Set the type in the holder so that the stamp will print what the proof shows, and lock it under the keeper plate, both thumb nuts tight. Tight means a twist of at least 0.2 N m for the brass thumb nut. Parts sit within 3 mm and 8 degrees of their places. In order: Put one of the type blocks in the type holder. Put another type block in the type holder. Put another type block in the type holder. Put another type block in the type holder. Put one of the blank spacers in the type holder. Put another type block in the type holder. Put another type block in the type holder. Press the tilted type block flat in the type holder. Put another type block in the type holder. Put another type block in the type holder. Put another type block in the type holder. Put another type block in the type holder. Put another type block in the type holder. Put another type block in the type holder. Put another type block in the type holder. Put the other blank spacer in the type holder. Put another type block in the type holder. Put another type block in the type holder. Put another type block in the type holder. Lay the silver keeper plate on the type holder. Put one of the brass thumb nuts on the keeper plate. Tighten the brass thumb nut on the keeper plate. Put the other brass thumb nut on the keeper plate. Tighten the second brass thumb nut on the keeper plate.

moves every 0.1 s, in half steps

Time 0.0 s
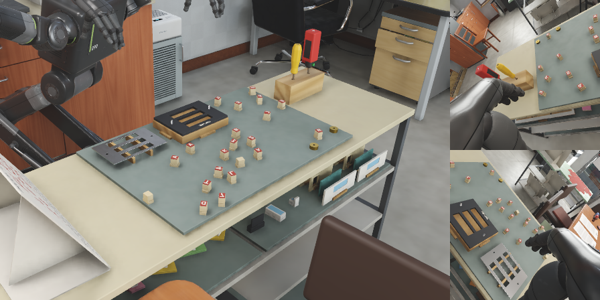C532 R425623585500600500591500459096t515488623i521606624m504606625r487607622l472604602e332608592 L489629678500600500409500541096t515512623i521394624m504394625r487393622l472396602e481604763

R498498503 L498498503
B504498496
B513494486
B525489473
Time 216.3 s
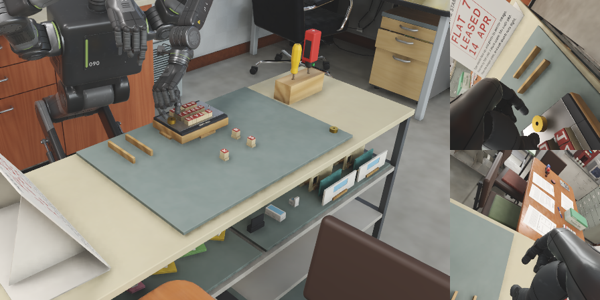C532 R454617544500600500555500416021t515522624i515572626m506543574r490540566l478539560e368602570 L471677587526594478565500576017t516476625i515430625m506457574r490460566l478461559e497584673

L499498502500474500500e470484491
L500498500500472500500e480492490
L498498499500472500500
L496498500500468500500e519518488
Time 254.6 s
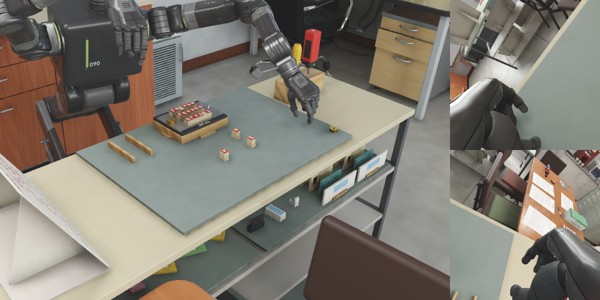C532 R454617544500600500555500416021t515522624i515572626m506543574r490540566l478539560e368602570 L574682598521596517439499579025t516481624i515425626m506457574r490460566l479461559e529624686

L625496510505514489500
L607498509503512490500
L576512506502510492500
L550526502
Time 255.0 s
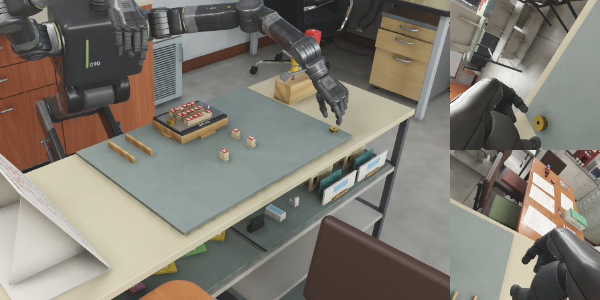C532 R454617544500600500555500416021t515522624i515572626m506543574r490540566l478539560e368602570 L594684601527594519445499584025t516481624i515425626m506457574r490460566l479461559e530630681

L522522499500504496500
hold
hold
hold
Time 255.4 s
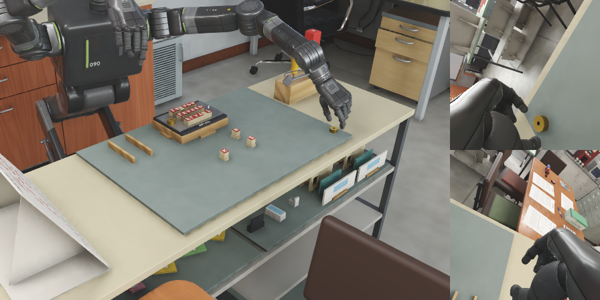C532 R454617544500600500555500416021t515522624i515572626m506543574r490540566l478539560e368602570 L596687601529594518446500584025t516481624i515425626m506457574r490460566l479461559e530632680

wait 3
L494496499
L492494498
hold
hold
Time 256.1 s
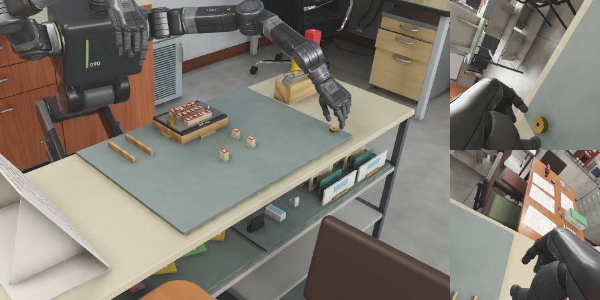C532 R454617544500600500555500416021t515522624i515572626m506543574r490540566l478539560e368602570 L596686600529594518446500584025t516481624i515425626m506457574r490460566l479461559e530632680

hold
L496514502t499496500i500506499
L496530502t499491500i500512499e500510493
L496530502t500488500i500509500
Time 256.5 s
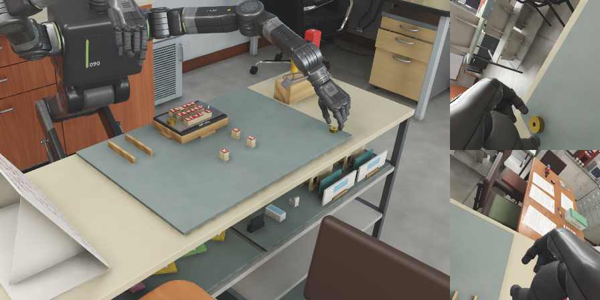C532 R454617544500600500555500416021t515522624i515572626m506543574r490540566l478539560e368602570 L596690600529594518446500584019t515477624i515431625m506457574r490460566l479461559e530633680

L497512501t500496499i500504499
Lt500501500i500501500
Lt500498499i500505499
Lt501491498i501511498m500500497r500499498l500500498
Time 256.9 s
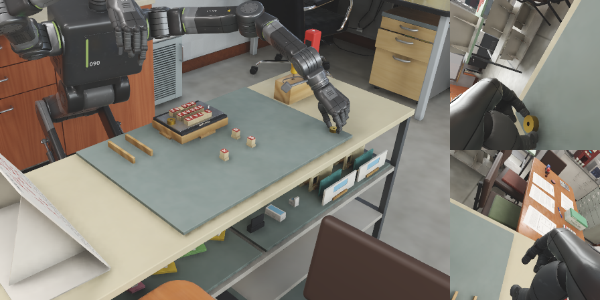C532 R454618544500600500555500416021t515522624i515572626m506543574r490540566l478539560e368602570 L596692600529594518446500584012t515473624i515435625m506457574r490460566l479461559e530633679

L496492502t501484496i502516495r500500497
L496468502m500500497l501500497
L495444501500498500500t501485496m500500497r500500497
L482444503500494500500m500500497r500500497l501499498
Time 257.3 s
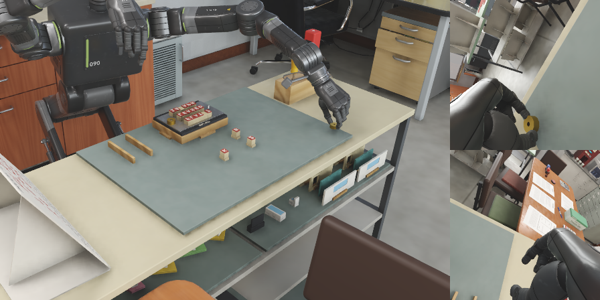C532 R454617544500600500555500416021t515522624i515572626m506543574r490540566l478539560e368602570 L595687600529594518446500584009t515472624i515438625m506456571r490460563l479461556e530632680

L462464505500488500500m500500497r500500497l500500498
L435482510500478500500m500500497r500500497l500500498
L407492514500468500500
L385492516500458500500m500500497r500499497l500499498
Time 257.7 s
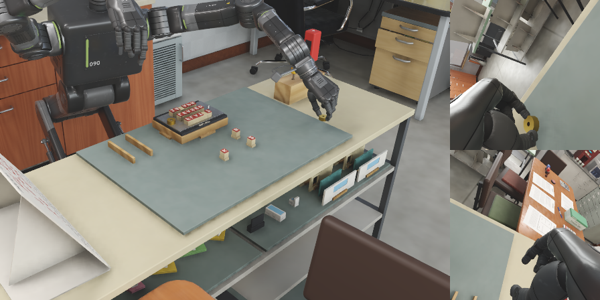C532 R454617544500600500555500416021t515522624i515572626m506543574r490540566l478539560e368602570 L584682602526594522435500576009t515471624i515438625m506456567r490460559l479460554e529626684

L370488517500452500500
L363484517502450501500m500500497l500499498
L362482519502450501500
L362482519502450501500m500499498r499499499l500499499
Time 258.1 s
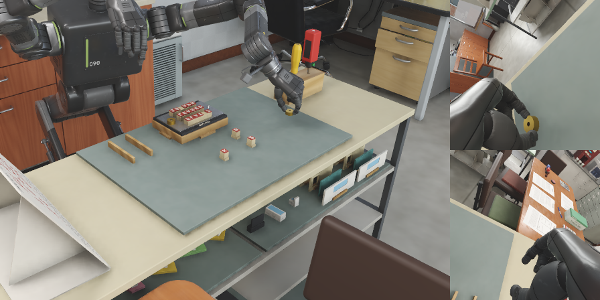C532 R454617544500600500555500416021t515522624i515572626m506543574r490540566l478539560e368602570 L557680605517594528414501550009t515471624i515438625m506456564r490459557l478459552e527620683

L364482520502450501500
L362482519502450501500e469466444
L361484521503450502500r500498499e461462437
L361482521503450502500e455460435
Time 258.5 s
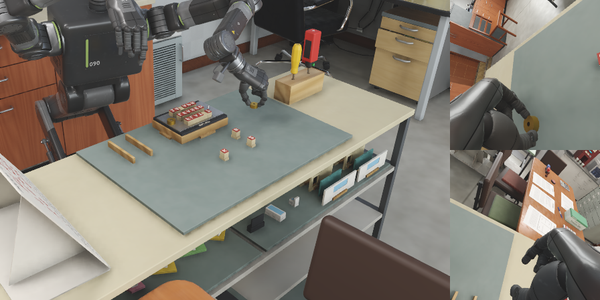C532 R454618544500600500555500416021t515522624i515572626m506543574r490540566l478539560e368602570 L530677609507594532402501518010t515471624i515438625m506455563r490458556l478458551e522614673

L364480520503450502500e445452436
L376484518502454501500e439448442
L392486516502460501500e437448450
L420492512501472503500e454466465
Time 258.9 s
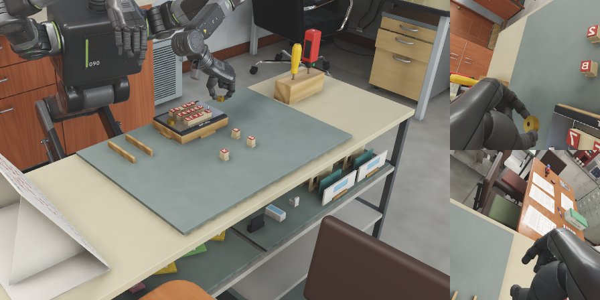C532 R454617544500600500555500416021t515522624i515572626m506543574r490540566l478539560e368602570 L505674612497594533401501487010t515471624i515438625m506455563r490457556l478458551e511604662

L447496510501480503500e471484475
L474516505
L489532503
L497526501
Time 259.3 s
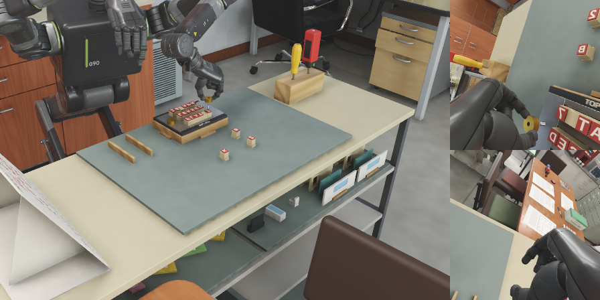C532 R454618544500600500555500416021t515522624i515572626m506543574r490540566l478539560e368602570 L498677613493594533402501478010t515471624i515438625m506455563r490457556l478458551e508603658

L499510502
L499498502
hold
hold
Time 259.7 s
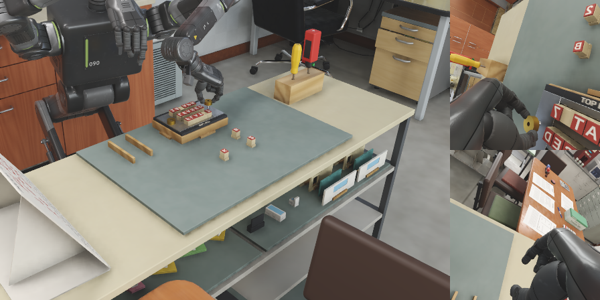C532 R454617544500600500555500416021t515522624i515572626m506543574r490540566l478539560e368602570 L498679613493594533402500479010t515471624i515438625m506455563r490457556l478458551e508604658

hold
hold
L501498503
hold
L501498503
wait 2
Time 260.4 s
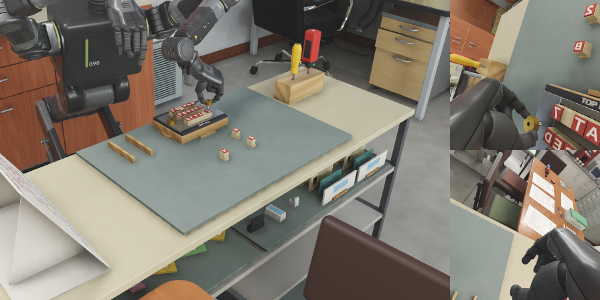C532 R454618544500600500555500416021t515522624i515572626m506543574r490540566l478539560e368602570 L498679613493594533402500479010t515471624i515438625m506455563r490457556l478458551e508604658

hold
L500500500
L502504501
L502506501
L499508502
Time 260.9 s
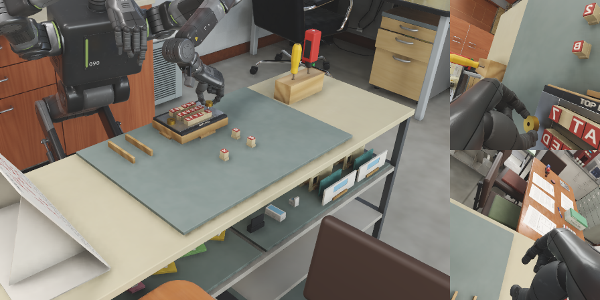C532 R454618544500600500555500416021t515522624i515572626m506543574r490540566l478539560e368602570 L499680613493594533402500479010t515471624i515438625m506455563r490457556l478458551e509604658

L499508502
L499508502
L499506502
hold
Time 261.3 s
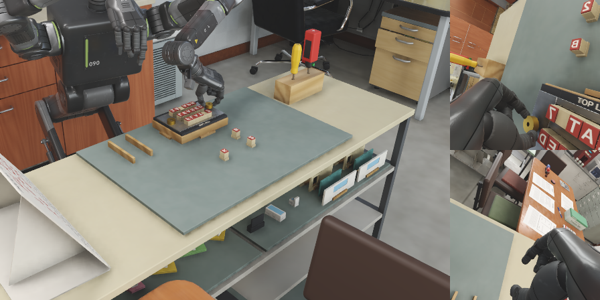C532 R454617544500600500555500416021t515522624i515572626m506543574r490540566l478539560e368602570 L499681613493594533402500479010t515471624i515438625m506455563r490457556l478458551e509605657

hold
L496500500499550502500t502483495i502515495
L493500500499598502500t503481494i503517494e515484540
L492500502498624499500
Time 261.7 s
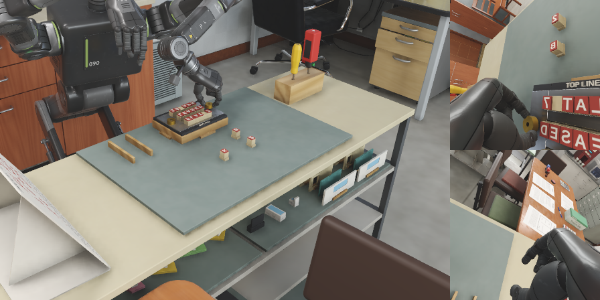C532 R454618544500600500555500416021t515522624i515572626m506543574r490540566l478539560e368602570 L498682613506594533402500520010t515471624i515438625m506455563r490457556l478458551e510604661

L492500505498628499500e540494581
L492500505500630500500e553508601
L493500507499628502500e572546621
L495500509499626502500e574570636
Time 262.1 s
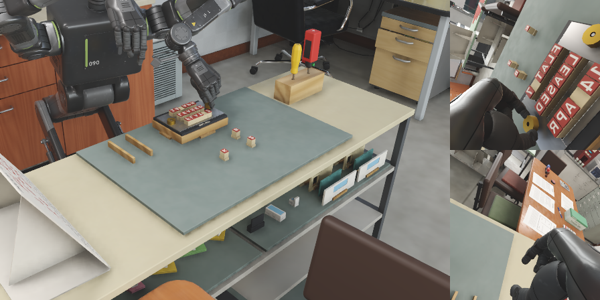C532 R454617544500600500555500416021t515522624i515572626m506543574r490540566l478539560e368602570 L498682613527594519444499583009t515471624i515438625m506455563r490457556l478458551e520605680

L497500510497620501500e558578639
L498500508498606499500e537564621
L498500508498590499500e522554598
L499502506500584500500e513544578
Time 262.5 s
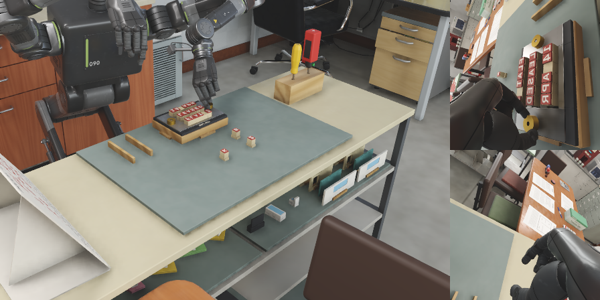C532 R454617544500600500555500416021t515522624i515572626m506543574r490540566l478539560e368602570 L498682613533594493522499598009t516470624i515437625m506455563r490457556l478458551e528618704

L500502507499580502500
L501500505499576502500e510554541
L501500505499572502500e513564524
L502500504500574500500e514562504
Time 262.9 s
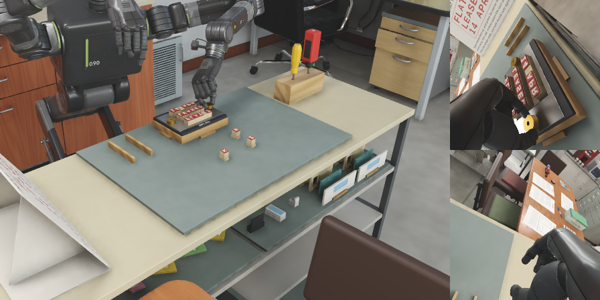C532 R454617544500600500555500416021t515522624i515572626m506543574r490540566l478539560e368602570 L498682614526594479563500578009t516470624i515437625m506455563r490457556l478458551e530628713

L502500504500580500500t500482495i503518494e511560490
L502500504502586501500e512554472
L504500505502592501500
L505502503502604501500
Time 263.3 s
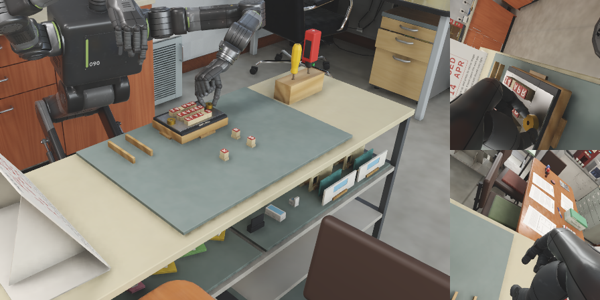C532 R454617544500600500555500416021t515522624i515572626m506543574r490540566l478539560e369602570 L498682614508594468597499522008t516469624i515436625m506455563r490457556l478458551e532638708

L506502501500616500500
L505502499500624500500e497502386
L505502499502626501500
L504500498502628501500e477496369
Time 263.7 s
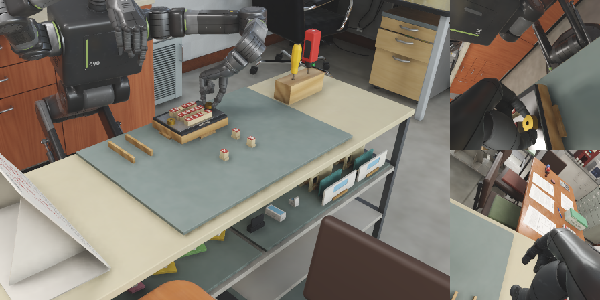C532 R454618544500600500555500416021t515522624i515572626m506543574r490540566l478539560e369602570 L499682614481594472581500442009t515469624i515436625m506455563r490457556l478458551e532639688

L505500496503626499500
L502500497501612498500t501484495i504520493e465482397
L500502496501600498500e459444414
L501500498501580498500e459422437
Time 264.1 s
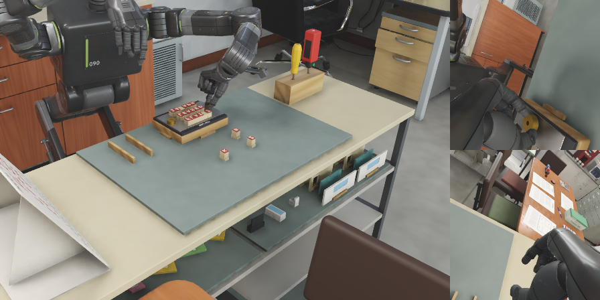C532 R454618544500600500555500416021t515522624i515572626m506543574r490540566l478539560e368602570 L499682613467594493520500402009t515470624i517436625m506455563r490457556l478458551e526634668

L502500501501546498500
L502500501501516498500
hold
hold
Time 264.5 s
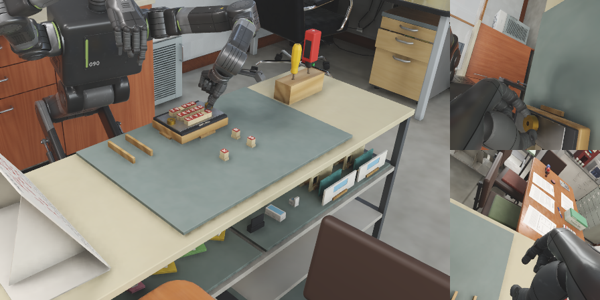C532 R454617544500600500555500416021t515522624i515572626m506543574r490540566l478539560e368602570 L499682614466594498507500400009t514470624i517437625m506455563r490457556l478458551e523628664

L499498502500500500500
hold
hold
hold
L499498502t503483494
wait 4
Lt501490498i500511497
L502500501t500499500i500501500
L502500501498498499500t500501500i500499500
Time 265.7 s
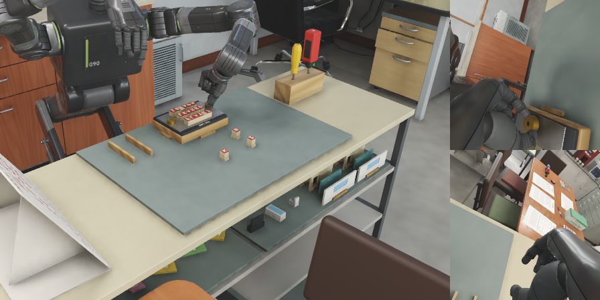C532 R454617544500600500555500416021t515522624i515572626m506543574r490540566l478539560e368602570 L499682614466594498507501400010t514471624i516436626m506455563r490457556l478458551e523628664

L499496502t500501500i501499500
L499480502500492500500t501502500i501498500e498488503
L496468502500480500500t501502500i501498500e499480509
L497470505500444500500t500503500i500497500e512482538
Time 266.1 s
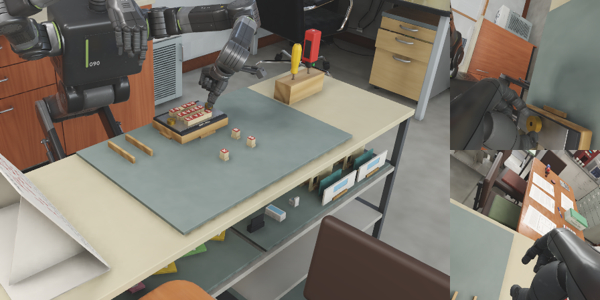C532 R454617544500600500555500416021t515522624i515572626m506543574r490540566l478539560e368602570 L499679613467594496513500401014t515473624i517434626m506455563r490457556l478458551e523625665

L496482507500406500500t500502500i499497500m500501505r500501502l500500502e527494568
L498490508499384502500t500502500i498498500m500502507r500502506l500501504e535502596
L495494509499380502500m500501509r500502504l501502506e534506610
L493498507499378502500i499499500r500503504l500501504e528510620
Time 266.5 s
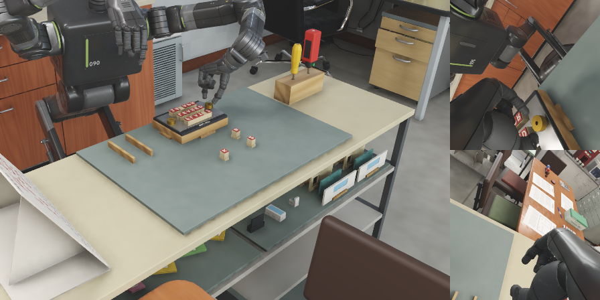C532 R454617544500600500555500416021t515522624i515572626m506543574r490540566l478539560e368602570 L499677614479594475576499435017t515476624i516431626m506457570r490459560l478460555e529625683

L491498504499378502500m500500502r500502504l500500503e516508620
L489494503499376502500m500500502l500500502e506500616
L489498503500378500500e499500602
L491494499497392501500r500499502e492492582
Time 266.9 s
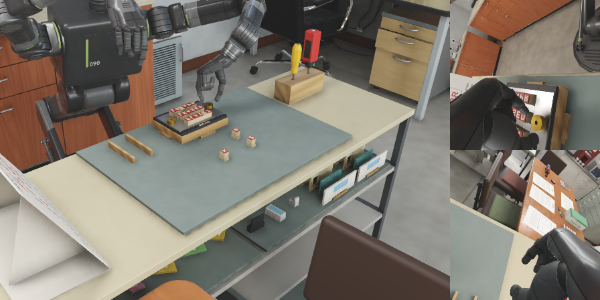C532 R454617544500600500555500416021t515522624i515572626m506543574r490540566l478539560e368602570 L499677614505595468599499513017t515476624i515430626m507457573r490461564l478460558e530625705

L489498498497406501500m500499501l501501501e491488558
L490496497497416501500e487474537
L492498498497424501500e489476519
L492496498498428499500e496486507
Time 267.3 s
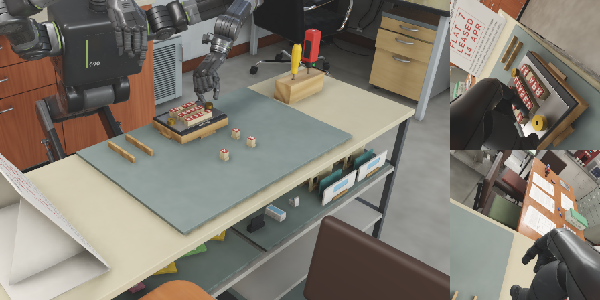C532 R454618544500600500555500416021t515522624i515572626m506543574r490540566l478539560e369602570 L498677614523594476574500568018t515476624i515430626m507456574r490460566l479461559e528621714

L494496499500430500500e502498489
L495496497500428500500e506506471
L496498495500422500500e511510455
L497498493498418499500e508500437
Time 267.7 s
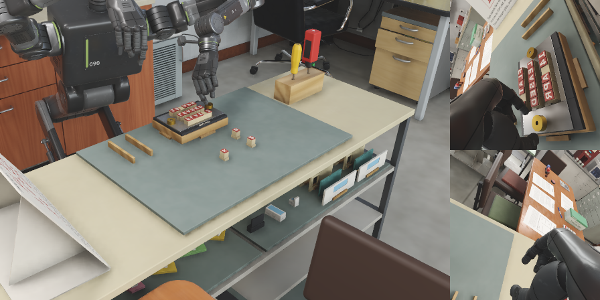C532 R454618544500600500555500416021t515522624i515572626m506543574r490540566l478539560e369602570 L498677614532594490532499595018t515476624i515430626m507456574r490460566l479461559e529622709

L497496493498410499500
L497496493498398499500
L500496493500386500500e461436368
L501498494500380500500
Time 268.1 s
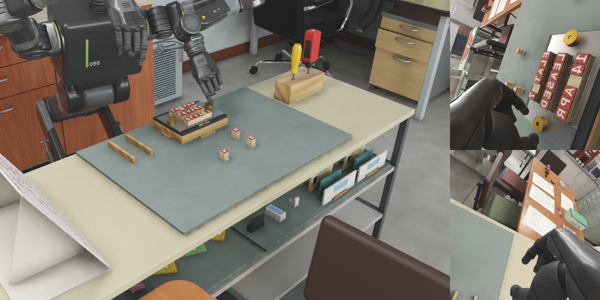C532 R454617544500600500555500416021t515522624i515572626m506543574r490540566l478539560e369602570 L498677613530594512464500593018t515476624i515430626m507456574r490460566l479461559e526614689

L503500495501378498500e444458372
L504504498501378498500
L503508499503392499500e443472409
L502516501503422499500e458480439
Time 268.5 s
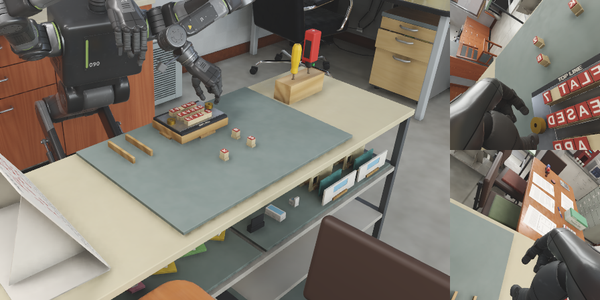C532 R454618544500600500555500416021t515522624i515572626m506543574r490540566l478539560e369602570 L498678613512594531408499538018t515476624i515430626m507456574r490460566l479461559e516608667

L501516503501454498500e473494460
L501516503501480498500
L501510503
hold
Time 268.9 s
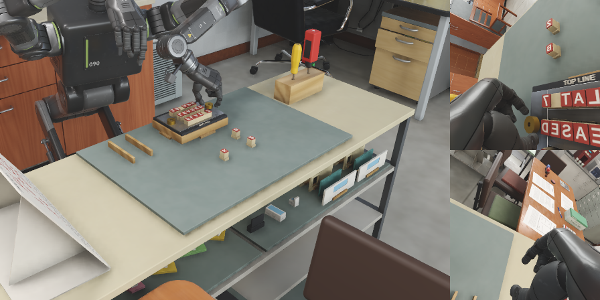C532 R454618544500600500555500416021t515522624i515572626m506543574r490540566l478539560e368602570 L498681613507594533402500518018t515476624i515430626m507456574r490460566l479461559e513607662

hold
hold
L497498501t500496501i499506500
L496498500
L496500500500502500500t500496500i500506500
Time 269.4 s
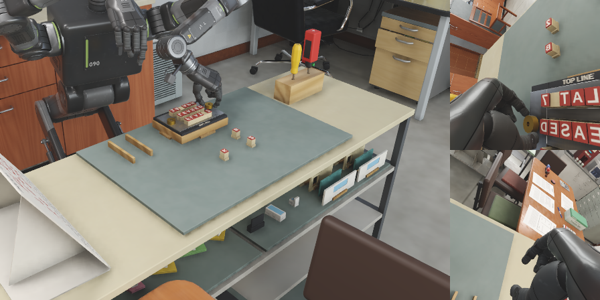C532 R454617544500600500555500416021t515522624i515572626m506543574r490540566l478539560e368602570 L498681613507594533402500519015t515474625i515433626m507456574r490460566l479461559e513607662

L497498501500504500500
L498498503500506500500t501493498i502509498m500500499r500500499
L498498503500516500500t501486496i502516495m500500497r500500497l500500498
L496498502500552500500t502481494i503520492
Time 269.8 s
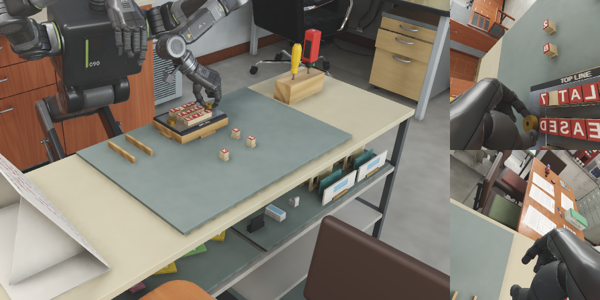C532 R454618544500600500555500416021t515522624i515572626m506543574r490540566l478539560e368602570 L498682613508594533403500524009t515471624i515436626m507456573r490460565l479461559e513607662

L493498503499592502500i503519493m500500497r500500497l501500497e531500561
L491498506499616502500t501481494i503520493m500500497r500500497
L493498507500620500500t502480494m500500497l501499498e553522609
L495498509500620500500m500500497r500500497l500500498e554540627
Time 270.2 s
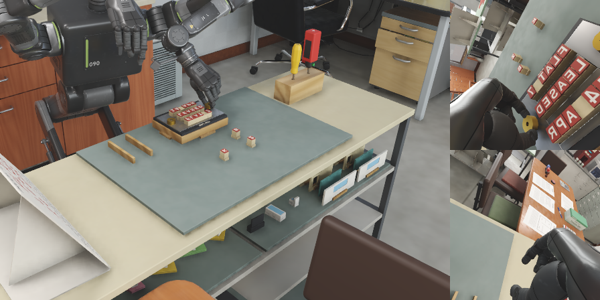C532 R454617544500600500555500416021t515522624i515572626m506543574r490540566l478539560e368602570 L498682613527594520442500582009t515470624i515437625m507456569r490460561l479461556e521609679

L495498509500620500500e549554638
L498498508499608502500t501482495i503518494m500500497r500499497l500500498e537560628
L499498506499594502500t501483495i503517494m500500497l500499498e524554606
L499498506499586502500t501485496i502516495m500500497r500499498l500499498
